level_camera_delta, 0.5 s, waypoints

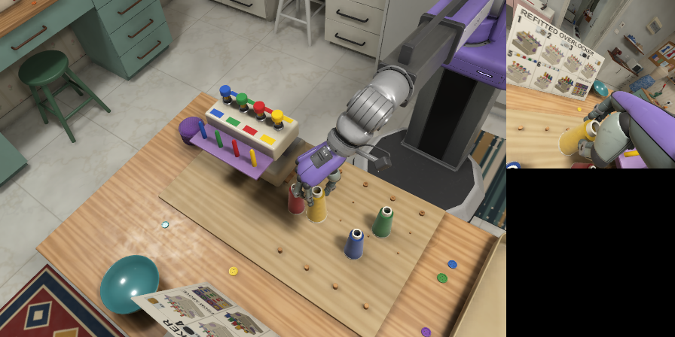R 52 768 461, 0 100 0, -93 0 -36, 28, tips 15 25 122, 24 67 123, 6 68 122, -8 28 65, -17 31 56. Base. Camera 1037, -9 81 58, 99 11 0

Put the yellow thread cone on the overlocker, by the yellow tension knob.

R380429635500499500485t503522493i498486497m500491497r500500499l500500501 B500500500
